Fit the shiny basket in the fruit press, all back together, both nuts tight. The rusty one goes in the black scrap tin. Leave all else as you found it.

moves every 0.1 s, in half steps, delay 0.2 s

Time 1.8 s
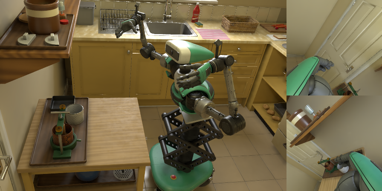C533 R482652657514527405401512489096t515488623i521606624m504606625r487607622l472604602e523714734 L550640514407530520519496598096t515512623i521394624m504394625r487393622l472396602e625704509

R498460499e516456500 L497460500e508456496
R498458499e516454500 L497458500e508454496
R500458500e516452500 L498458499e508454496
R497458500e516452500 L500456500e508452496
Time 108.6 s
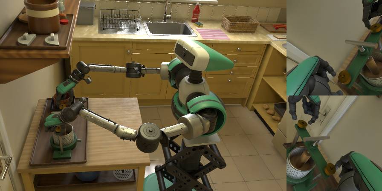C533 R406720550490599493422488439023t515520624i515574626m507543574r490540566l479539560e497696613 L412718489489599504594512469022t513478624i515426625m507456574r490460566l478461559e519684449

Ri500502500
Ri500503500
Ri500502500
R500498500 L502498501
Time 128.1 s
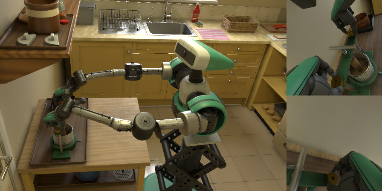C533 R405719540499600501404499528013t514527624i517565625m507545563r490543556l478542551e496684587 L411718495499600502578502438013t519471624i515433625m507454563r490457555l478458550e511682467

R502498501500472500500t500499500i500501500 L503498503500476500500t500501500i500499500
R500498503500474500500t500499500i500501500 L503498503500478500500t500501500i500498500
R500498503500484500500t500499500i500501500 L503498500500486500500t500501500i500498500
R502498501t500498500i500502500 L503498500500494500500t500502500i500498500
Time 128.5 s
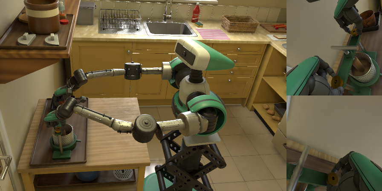C533 R405719540499600501401498513016t514525624i517567625m507545563r490543556l478542551e495686592 L411718495498600501585502448016t519474624i514431626m507454563r490457555l478458550e512683463

R502498501500498500500t500491500i500510500m500499504r500500503l500499503 Lt498509500i500493500m500501504r500501504l500502503
R500494500499498502500t501486500i499515500m500498507r500499504 L501494498t497514500i500488500m500502507l500501503
R501476498498486506500t501484500i499518500m500498507r500497505l501498506e498490524 L501474498502500504500t497517500i501484500m500502507r500502507l500501504
R507454501498472512500t501487500i499513500m499500506r500498505l501499503 L504450498504500511500t498514500i501487500m499501507r500501503e513486472
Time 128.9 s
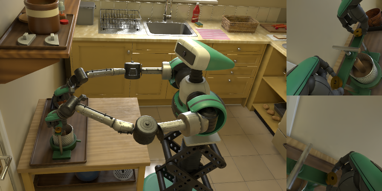C533 R405719541498600501400498507024t514519624i517574625m507544565r490542558l478541552e495686593 L411718495498600501588502452023t518479624i514425626m507455565r490458558l478459552e512683462

R524436512499458520500t500493500m499501504r500500504l500500503 L525434495506498521500i500493500r500500502l501502504e534486429
R544434522499450526500m500501503r500501503l500500502 L553434493508494525500t499504500r500500502l501501504
R571450534501450530500r500500502 L581454488506490526500m500500501l501501503
R588468541501454530500m500500501r500500502 L598472486504486527500m500500501r500500502
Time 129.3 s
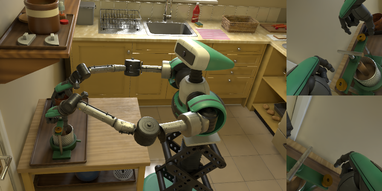C533 R407710542488599499402488486047t515505624i515589625m506543573r490541563l478540557e496685608 L414708495489599504587512453046t516495624i515411626m506457573r490459562l478460557e518681450

R599482547502458528500l500500501 L608484487502484528500r500500502l500500501
R600486549502458528500r500500501 L610486488502484528500l500500501
R592488544502462525500 L597488488502488523500
R575490535502470520500l501499501 L577490489501490517500
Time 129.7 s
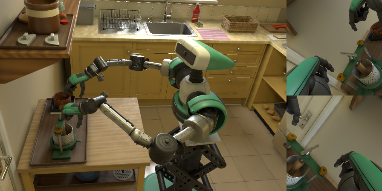C533 R424703550469595493415469457047t515504624i515589625m506543574r490541566l478540558e506691635 L432702492468595503587531462047t515496624i515411626m506457574r490459565l479461559e537684429

R544496519499482510500 L545494494502494510500
R515500507500492503500
hold
hold
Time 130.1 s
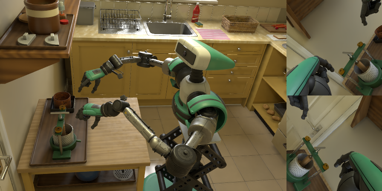C533 R436701555459590487429459442047t515504624i515589625m506543574r490540566l479539559e514693646 L446700490458591502585541468047t515496624i515411626m506457574r490459565l479461559e546685423

hold
hold
hold
L502498501
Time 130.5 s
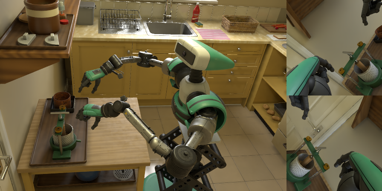C533 R436702555459590488429460442047t515504624i515589625m506543574r490540566l479539560e514692646 L445700490458591502586540468047t515496624i515411626m506457574r490459565l479461559e546685423

hold
hold
hold
hold
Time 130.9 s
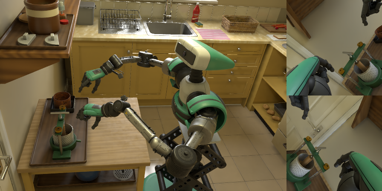C533 R436701555459591488429460442047t515504624i515589625m506543574r490540566l479539560e514692646 L445700490458591502586540468047t515496624i515411626m506457574r490459565l479461559e546685423

hold
hold
hold
hold
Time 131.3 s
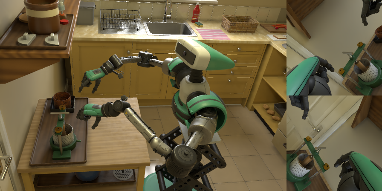C533 R436701555459590488429460442047t515504624i515589625m506543574r490540566l479539559e514692646 L445700490458591502586540468047t515496624i515411626m506457574r490459565l479461559e546685423

hold
hold
hold
hold
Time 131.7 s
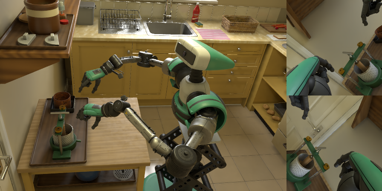C533 R436701555459591488429460442047t515504624i515589625m506543574r490540566l479539560e514692646 L445700490458591502586540468047t515496624i515411626m506457574r490459565l479461559e546685423

done
